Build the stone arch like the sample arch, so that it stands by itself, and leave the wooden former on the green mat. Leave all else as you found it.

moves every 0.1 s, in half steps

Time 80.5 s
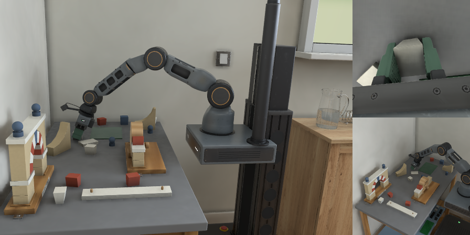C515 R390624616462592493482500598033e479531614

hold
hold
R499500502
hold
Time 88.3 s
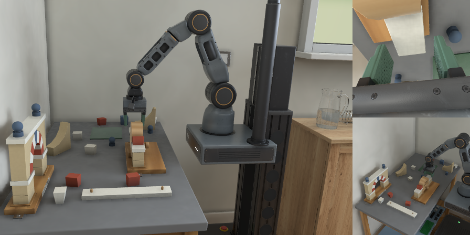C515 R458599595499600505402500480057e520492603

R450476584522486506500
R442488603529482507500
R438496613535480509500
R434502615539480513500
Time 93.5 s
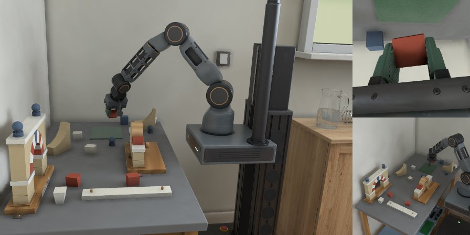C515 R426603650472585544415499448040e500504618

R553480418464516477500
R559478408459518477500
R565476398453520478500
R569476388450522478500
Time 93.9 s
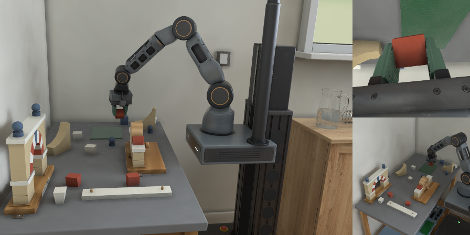C515 R438598631490598519408499460040e508498614

R571480382447522478500
R570480380449522479500
R569482382451520483500
R566488385457518486500
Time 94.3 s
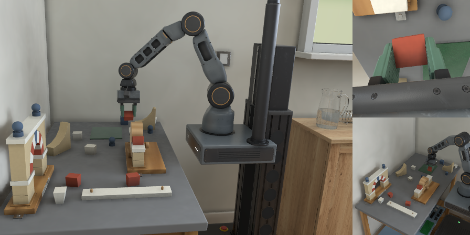C515 R452594606503599485403499475040e516494611

R557498398464514490500
R545506415471510493500
R530516438480508496500
R517524459490504496500
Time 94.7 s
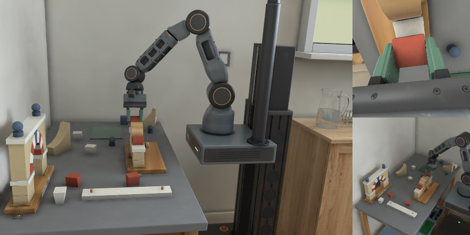C515 R460596590505594468402499482040e520492608

R507520480494502498500
hold
hold
hold
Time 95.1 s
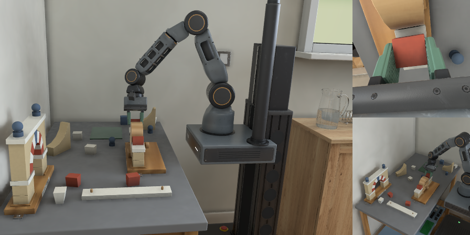C515 R461598589506594466402499482040e519493608

R501506496
R502512491
R502514489
R501512490
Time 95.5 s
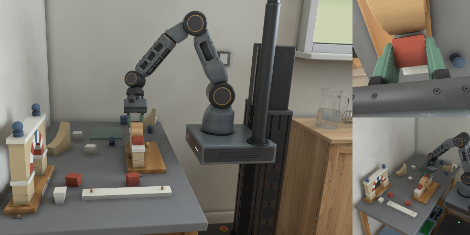C515 R461601587506594466402499482040e517493607

R501508496
R501506498500500500514
R500502500
hold
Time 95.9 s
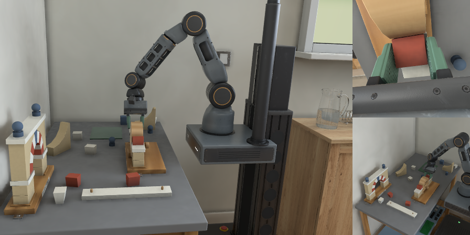C515 R461602587506594466402499482047e516494607

hold
hold
hold
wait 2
R498472506
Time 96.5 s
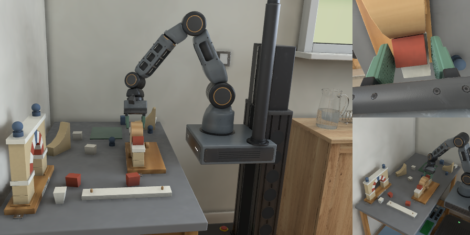C515 R461601587506594466402500482054e516494607

R494444510
R479430508
R457436500
R423460488501502498500
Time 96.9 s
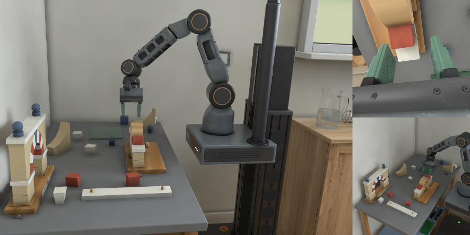C515 R455588588505594466402499482054e521491608

R399490478504506501500
R385522474510514501500
R386540472517522502500
R393560473520528501500
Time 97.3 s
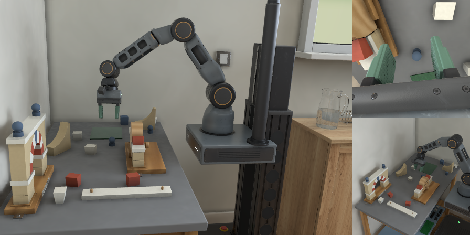C515 R432592582502597474400501494054e505500604

R406572474521528503500
R428582479519524503500
R451582483514520502500
R477572490507512501500
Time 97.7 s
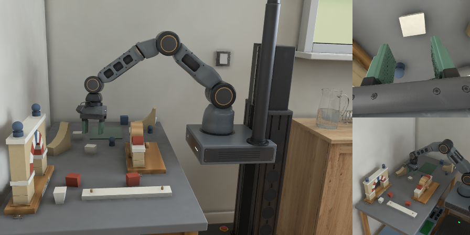C515 R418608578499599486400500510054e491514599

R491558495
R498532499
R501512498502500501500
hold
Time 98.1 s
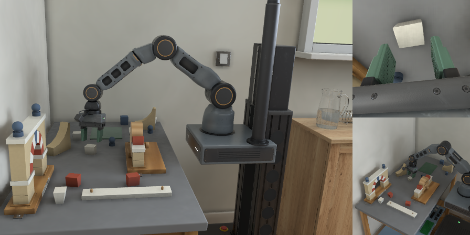C515 R418614578498599487401500510054e487518598

hold
R498518499
R498536496
R500544494
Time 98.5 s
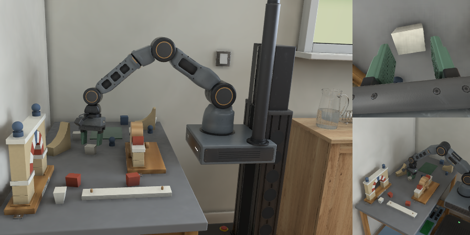C515 R417619577498599487401500510054e486520597

R501538496
R500528497
R498520499500500500460
R500512500500500500460
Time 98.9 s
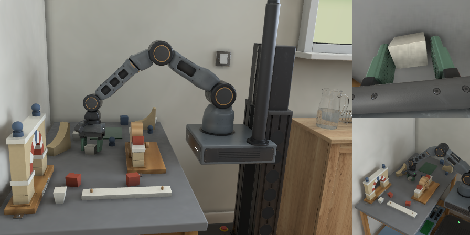C515 R417625577498599487401500510054e484523596

R500506500500500500460
R500502500
R500500500500500500460
R500500500500500500490
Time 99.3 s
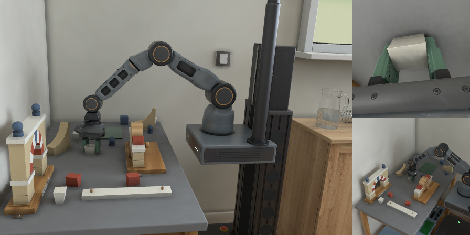C515 R417625577498599487401500510040e484524596

R500500500500500500490
R500500500500500500490
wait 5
R500478500503500500500
R503454500506498500500
R511424496514496499500
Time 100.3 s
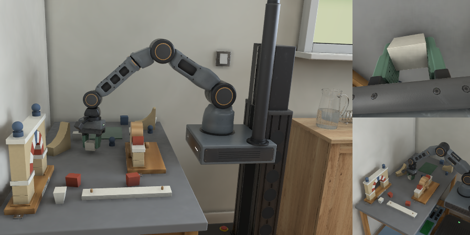C515 R418619577498599490400499510040e485521596

R524408491525492498500
R540400482535490496500
R554402475542490497500
R566408467547488498500
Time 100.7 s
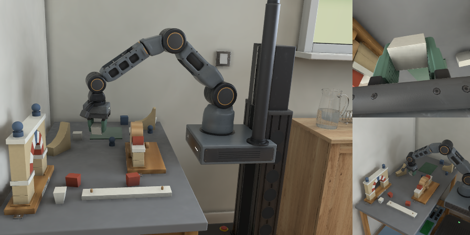C515 R427599573500599516400499503040e495511591

R575414462548488500500
R581424459550486501500
R586432456550486501500
R592444453551488502500
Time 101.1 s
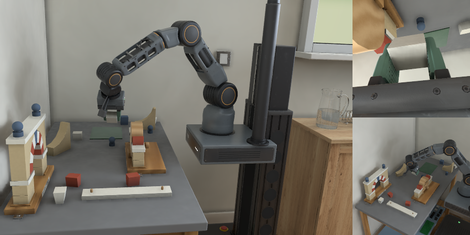C515 R444584564496588548400499492040e508503583

R596456451550488504500
R597476450544488504500
R592496453540490503500
R573524465533492502500
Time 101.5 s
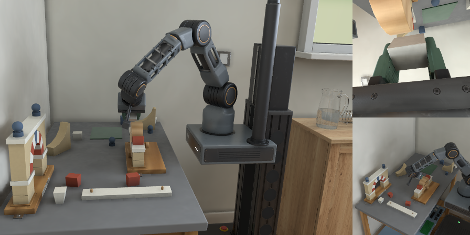C515 R463580554488568572401500484040e516502574

R550546480524494503500
R525552495514496502500
R510544501507498501500
R502524501503500500500
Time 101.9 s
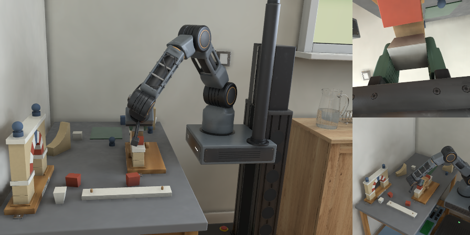C515 R468589553486561578402500482040e516507567

hold
R500500500
hold
R499502502
R500508503
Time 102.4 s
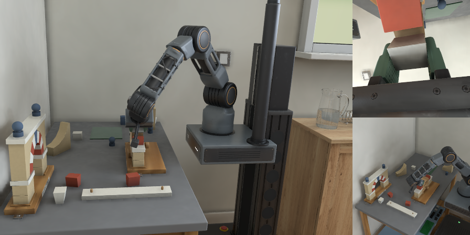C515 R467590553486561578402500482040e516508566

R500514503
R500516503
R499514504
R500510503
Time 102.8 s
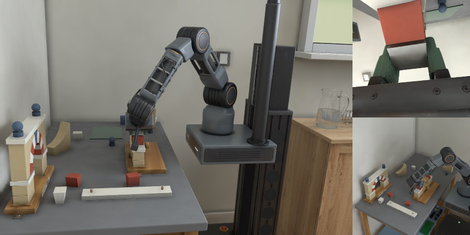C515 R468593554486561578402500482040e515509566

R500506500500500500514
hold
hold
hold
